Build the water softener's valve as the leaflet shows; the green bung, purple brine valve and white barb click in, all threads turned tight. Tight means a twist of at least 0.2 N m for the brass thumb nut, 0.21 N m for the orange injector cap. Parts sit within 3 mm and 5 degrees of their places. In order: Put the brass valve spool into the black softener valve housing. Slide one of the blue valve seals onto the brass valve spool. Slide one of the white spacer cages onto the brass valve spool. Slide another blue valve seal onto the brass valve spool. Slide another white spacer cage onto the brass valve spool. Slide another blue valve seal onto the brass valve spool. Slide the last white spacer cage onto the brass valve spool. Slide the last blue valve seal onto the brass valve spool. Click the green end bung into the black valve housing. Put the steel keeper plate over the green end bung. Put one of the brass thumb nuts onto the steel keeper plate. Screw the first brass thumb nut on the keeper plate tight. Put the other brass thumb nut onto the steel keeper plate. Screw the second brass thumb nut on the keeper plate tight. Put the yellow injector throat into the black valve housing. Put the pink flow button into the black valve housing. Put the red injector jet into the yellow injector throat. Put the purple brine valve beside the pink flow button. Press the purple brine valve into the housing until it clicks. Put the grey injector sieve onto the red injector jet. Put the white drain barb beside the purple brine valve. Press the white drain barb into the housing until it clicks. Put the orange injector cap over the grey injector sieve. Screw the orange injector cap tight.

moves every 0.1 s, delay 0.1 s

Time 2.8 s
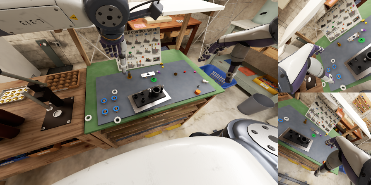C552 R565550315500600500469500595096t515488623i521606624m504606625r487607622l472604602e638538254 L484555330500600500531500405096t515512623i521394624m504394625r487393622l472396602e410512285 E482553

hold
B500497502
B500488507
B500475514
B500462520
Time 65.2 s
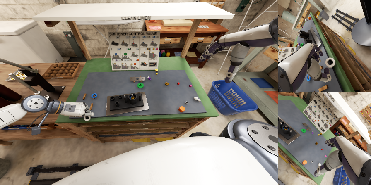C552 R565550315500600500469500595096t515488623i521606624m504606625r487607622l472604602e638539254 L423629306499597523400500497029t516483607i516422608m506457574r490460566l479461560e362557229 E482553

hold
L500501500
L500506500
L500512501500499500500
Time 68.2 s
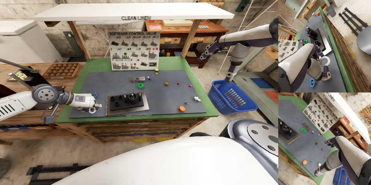C552 R565550315500600500469500595096t515488623i521606624m504606625r487607622l472604602e638539254 L439620312498600508403500476019t516477607i517430608m507457565r490460559l479460553e364553241 E482553

L556469521485479494500e523481551
Re500500499 L556472522486478493500e525482547
L557475522486478492500r500498499e527483544
L559484522486478490500e531488543
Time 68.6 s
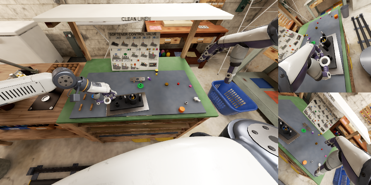C552 R565551315500600500469500595096t515488623i521606624m504606625r487607622l472604602e638538254 L461608320506599489413500450019t516477607i517430608m506456564r490459558l478459553e373546261 E482553

L560491523487478489500e533491541
L555505521488479489500e533499537
L548512518490481490500
L533518512494486492500
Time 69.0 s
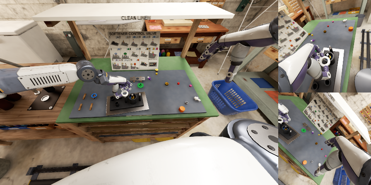C552 R565550315500600500469500595096t515488623i521606624m504606625r487607622l472604602e638538254 L482605327523595477429500430019t516477607i517430608m507456564r490457557l478459552e386542278 E482553

L519520507497491495500
L508520503
L503519501
L500513500
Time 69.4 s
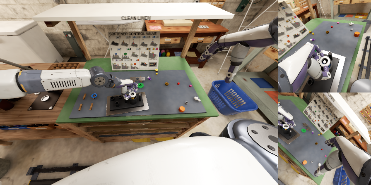C552 R565550315500600500469500595096t515488623i521606624m504606625r487607622l472604602e638538254 L492613330533591474439500421019t516477607i517430608m506456564r490457557l478459552e392545284 E482553

hold
hold
hold
L499502500
L498504501500500501500
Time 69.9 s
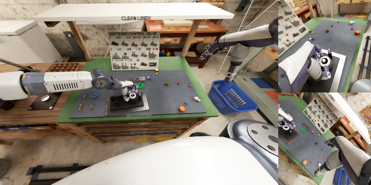C552 R565550315500600500469500595096t515488623i521606624m504606625r487607622l472604602e638538254 L492615330533591475439500421019t516477607i517430608m507456564r490457557l478459552e392547285 E482553

hold
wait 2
Lt500499500i500503499
Lt501500500i500501500
Lt500502500i500498500
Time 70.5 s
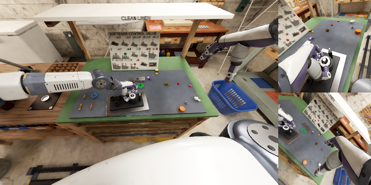C552 R565550315500600500469500595096t515488623i521606624m504606625r487607622l472604602e638538254 L492616331532591475439500421019t517477607i517430608m506456564r490457557l478459552e393547285 E482553

Lt499505500i500496500
Lt497507501i499492500m500500502r500500502l500500502
Lt497506500i499492499m500501505r500502503l500500503
Lt497505500i499493499m500501507r500503504l500500503
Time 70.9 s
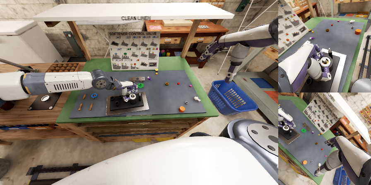C552 R565550315500600500469500595096t515488623i521606624m504606625r487607622l472604602e638538254 L492616331532591475439500421026t516482607i517426608m506456565r490457558l478459553e393547285 E482553

Lt498504500i499498500m500500506r500501503l501502503
Lt500503500i500501501m500500504r500500502l501502503
Lt502499499m500500503r500500502l500501503
Lt502498499i500502500r500500502l500500502
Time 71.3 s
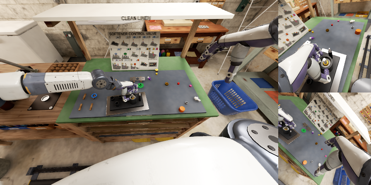C552 R565550315500600500469500595096t515488623i521606624m504606625r487607622l472604602e638538254 L492616330532591475439499421033t514486607i516421608m506456572r490460562l479461557e393547285 E482553

Lt501498499r500500502l500500502
Lr500500502
L500498500r500500502
L500491500
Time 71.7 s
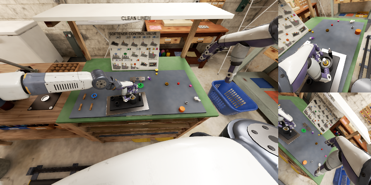C552 R565550315500600500469500595096t515488623i521606624m504606625r487607622l472604602e638538254 L492616330532591475439500421029t516484607i516423608m506457574r490460565l479461560e393547285 E482553

L499482500e499487498
L495478501501500501500
L489479502502501502500
L475486505503502503500
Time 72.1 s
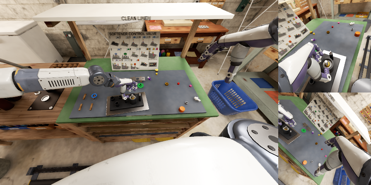C552 R565551315500600500469500595096t515488623i521606624m504606625r487607622l472604602e638538254 L490610331532592476439500421029t516484607i516423608m506457574r490460566l479461560e392544284 E482553

L461493508504503505500
L449504511505504507500
L442512512506504508500e478507477
L440518512507504508500e479511477
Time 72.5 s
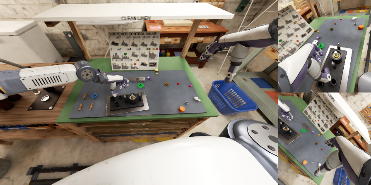C552 R565551315500600500469500595096t515488623i521606624m504606625r487607622l472604602e638538254 L475608334524595480436500423029t516484607i516423608m506457574r490460566l479461560e385543277 E482553

L440522513507504508500e481511478
Re500500500 L441525512507505508500
L441527512507505508500
L442527512507504508500
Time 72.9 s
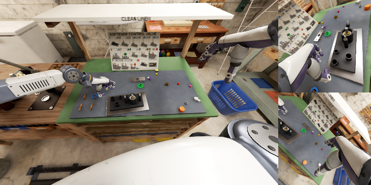C552 R565551315500600500469500595096t515488623i521606624m504606625r487607622l472604602e638538254 L450617339513599488431500427029t516484607i516423608m506457574r490460566l479461560e377548268 E482553

L444526512507504507500e490514484
L450525510506504506500e493512488
L459521508506503505500
L471517506504502504500
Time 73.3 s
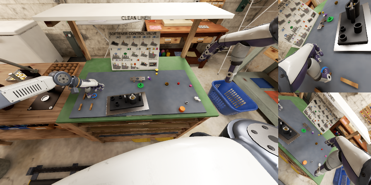C552 R565550315500600500469500595096t515488623i521606624m504606625r487607622l472604602e638538254 L429627344504600497428500431029t516484607i516423608m506457574r490460566l479461560e373554262 E482553

L481511504503501503500
L491506502
hold
L500500500
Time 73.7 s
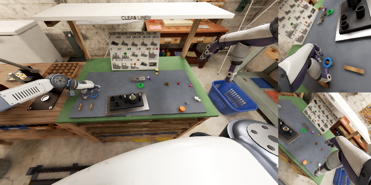C552 R565550315500600500469500595096t515488623i521606624m504606625r487607622l472604602e638538254 L422631346500600500427500432029t516484607i516423608m506457574r490460566l479461560e372557260 E482553

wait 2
L500505500
L501510500
L501513500
L501511500
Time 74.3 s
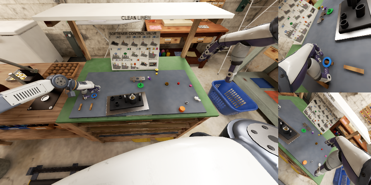C552 R565550315500600500469500595096t515488623i521606624m504606625r487607622l472604602e638538254 L422633346500600500427500432029t516484607i516423608m506457574r490460566l479461560e372558260 E482553

L500506500
L500503500
hold
hold
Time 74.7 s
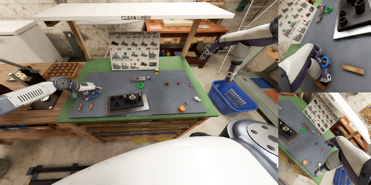C552 R565550315500600500469500595096t515488623i521606624m504606625r487607622l472604602e638538254 L422636346500600500427500432029t516484607i516423608m506457574r490460566l479461560e373560260 E482553

hold
Lt501495500i501505500
hold
Li501505500
Lt500497500i500505500
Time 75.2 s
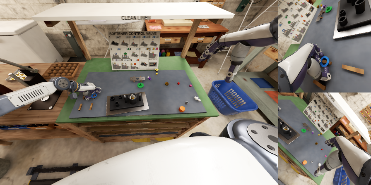C552 R565550315500600500469500595096t515488623i521606624m504606625r487607622l472604602e638538254 L422636346500600500427500432023t516480607i517427608m506457574r490460566l479461560e373560260 E482553

Li500505500
Lt500502500i500501500
Lt500500499i500502499m500500499r500500499l500500499
Lt500498499m500500497r500500497l501500497
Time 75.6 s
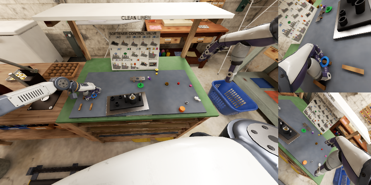C552 R565550315500600500469500595096t515488623i521606624m504606625r487607622l472604602e638538254 L422636346500600500427500432022t516480607i517430608m506457574r490460566l479461560e373560260 E482553

L500496500i500502499
L500490500t501496499i501504499m500500497r500500497
L505483499i501505499m500500497r500500497l500500498
L515479497m500500497l500500498
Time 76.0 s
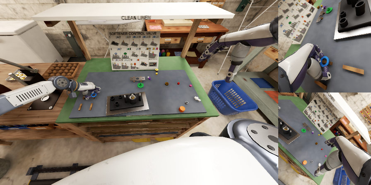C552 R565550315500600500469500595096t515488623i521606624m504606625r487607622l472604602e638538254 L422633346500600500427500432020t517478606i517430608m507457571r491460562l479461557e372559260 E482553

L530475494m500500497r500500497l500500498e502480506
L545472491t499497499m500500497l500499498e505476511
L556468489m500500497r499499498l500499498e508473514
L561468487e512473518
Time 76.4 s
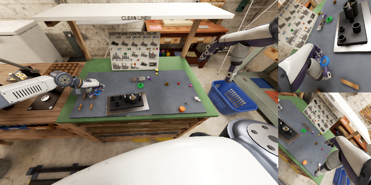C552 R565550315500600500469500595096t515488623i521606624m504606625r487607622l472604602e638538254 L433625344500600500427500432019t517477606i517430608m507456567r491460559l479460554e373553262 E482553

L562468487
L563469487m500499499r500499499l500499499
L564472487
L565477486
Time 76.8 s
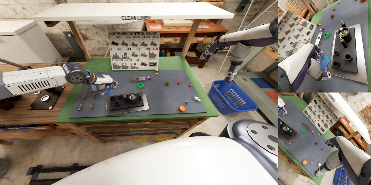C552 R565550315500600500469500595096t515488623i521606624m504606625r487607622l472604602e638538254 L460611338500600500427500432019t517477606i517430608m507456565r490459558l478459553e379542270 E482553

L564486486e532485531
L561497487e536491532
L549508490
L534515493
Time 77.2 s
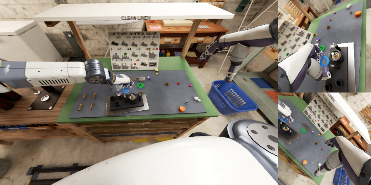C552 R565550315500600500469500595096t515488623i521606624m504606625r487607622l472604602e638538254 L484607333500600500427500432019t517477606i517430608m507456565r490458558l478459553e391537282 E482553

L518518496
L507520498
L501516499
L499509500
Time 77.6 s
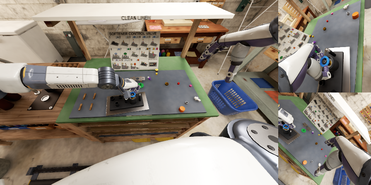C552 R565550315500600500469500595096t515488623i521606624m504606625r487607622l472604602e638538254 L491614331500600500427500432019t517477606i517430608m507456565r490458558l478459553e398541288 E482553

hold
hold
hold
L500501500501500499500
L501503500501500498500
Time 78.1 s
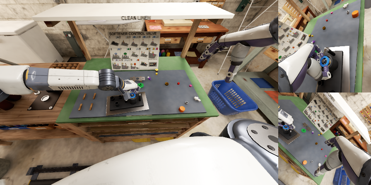C552 R565550315500600500469500595096t515488623i521606624m504606625r487607622l472604602e638538254 L491615331500600500427500432019t517477606i517430608m507456565r490458558l478459553e398543288 E482553

hold
L500501500
hold
hold
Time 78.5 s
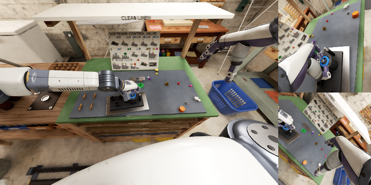C552 R565550315500600500469500595096t515488623i521606624m504606625r487607622l472604602e638538254 L492616331502600501427502432019t517477606i517430608m507456565r490458558l478459553e397544288 E482553

Lt500498500r500499500
Lt500499500i500501500r500499500
Lt500501500i500499500r500501500
Lt500503500i500497500r500501500
Lt498505500i500495499
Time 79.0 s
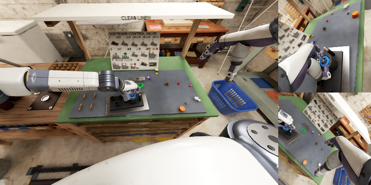C552 R565550315500600500469500595096t515488623i521606624m504606625r487607622l472604602e638538254 L492616331502600501427502432020t517478607i517429608m507456565r490458558l478459552e397544288 E482553

Lt497507500i499493499m500501504r500500503l501502502
Lt499504500i499495500m500500506r500500504l500501504
Li499498500m500500506r500501503
Lt501500500m500500505r500500502l500500503
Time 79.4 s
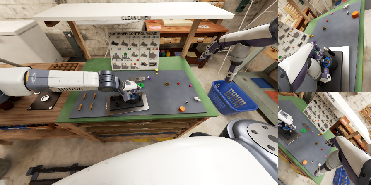C552 R565550315500600500469500595096t515488623i521606624m504606625r487607622l472604602e638538254 L491616331502600501427502432030t515484607i516422608m507456568r490459560l479460554e397544288 E482553

Lm500501504r500500502
Lr500500502l500500502
Lr500500502l500500502
Lr500500502
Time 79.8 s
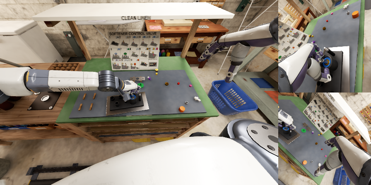C552 R565550315500600500469500595096t515488623i521606624m504606625r487607622l472604602e638538254 L491616331502600501427502432030t516484607i516422608m507457574r490459563l478460558e397544288 E482553

Lr500500502
L500496500t501495500i501505500r500501502l501501501
L500487500
L501481503i501505500
L502480507t500497500i500504500e503484500
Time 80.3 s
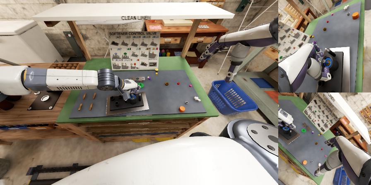C552 R565550315500600500469500595096t515488623i521606624m504606625r487607622l472604602e638538254 L492613331502600501427502432023t516480607i517426608m507457574r490460566l479461560e397543288 E482553

L506485517e510488505
L510492530t500498500e518494511
L514504541t500501499i500502499l500500499
L515516549500500501500t500499500i500499500l500499500
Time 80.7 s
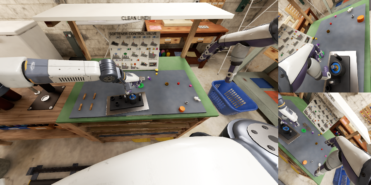C552 R565550315500600500469500595096t515488623i521606624m504606625r487607622l472604602e638538254 L494608340502600501427502432019t516477607i517430608m507457574r490460566l479461560e401539290 E482553

L516527550t500499500i500499500l500499500
L516535551500500501500l500500501
L514536545
L512532538
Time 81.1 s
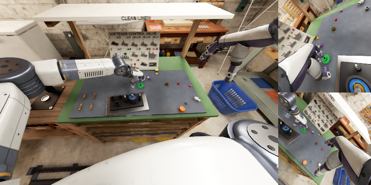C552 R565550315500600500469500595096t515488623i521606624m504606625r487607622l472604602e638538254 L500619359501600500427500432018t516476607i517429608m507457574r490460566l479461560e414548298 E482553

L509526529e527522508
L506518519501500501500l500500499
L503511511
hold
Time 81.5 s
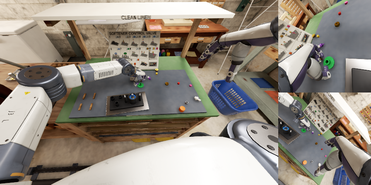C552 R566550315500600500469500595096t515488623i521606624m504606625r487607622l472604602e638538254 L504627369500600500426500432018t516476607i517429608m507457574r490460566l479461560e425557301 E482553

L500502501
hold
hold
L500506500
L500512500
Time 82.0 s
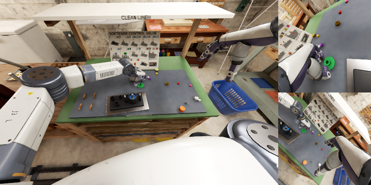C552 R565550315500600500469500595096t515488623i521606624m504606625r487607622l472604602e638538255 L504628370500600500426500432018t516476607i517429608m507457574r490460566l478461559e427558302 E482553

L500515500
L500513500
L500508500
hold
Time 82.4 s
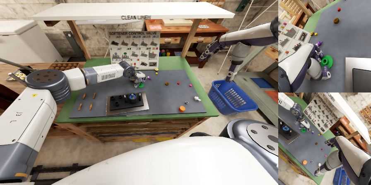C552 R565550315500600500469500595096t515488623i521606624m504606625r487607622l472604602e638538254 L504633370500600500427500432018t516476607i517429608m507457574r490460566l478461559e427561301 E482553

hold
hold
Lt501495499i500505500
hold
Lt501496500i501505500
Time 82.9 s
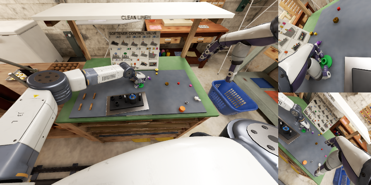C552 R565550315500600500469500595096t515488623i521606624m504606625r487607622l472604602e638538254 L504634370500600500427500432015t517474606i517432608m507457574r490460566l478461559e427561301 E482553

Li501505500
Lt500499500i500505500
Lt500498500i500505500
Lt500499500i500501500
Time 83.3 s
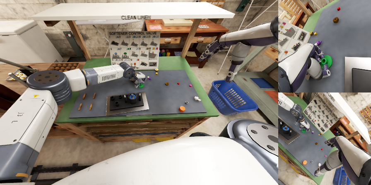C552 R565550315500600500469500595096t515488623i521606624m504606625r487607622l472604602e638538254 L504634370500600500427500432010t517472607i518437608m507457574r490460566l478461559e427561301 E482553

Lt500499499i500502499
Lt501497498i501504498m500500497r500500497l501500498
Lt500495497i501506497
L500497500t500496498m500500497r500500497l501499497
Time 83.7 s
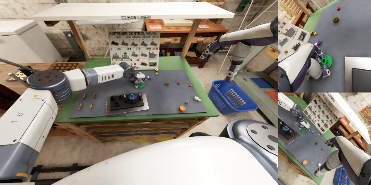C552 R565550315500600500469500595096t515488623i521606624m504606625r487607622l472604602e638538254 L504634370500600500427500432008t517471606i518438608m507457573r490460565l479461559e427561301 E482553

L500491500t500495498i501507497m500500497r500500497
L499484497m500500497r500500497l500500498
L497478490t500495498m500500497r500500497l500500498
L493472480m500500497r500500497l500500498e479475496
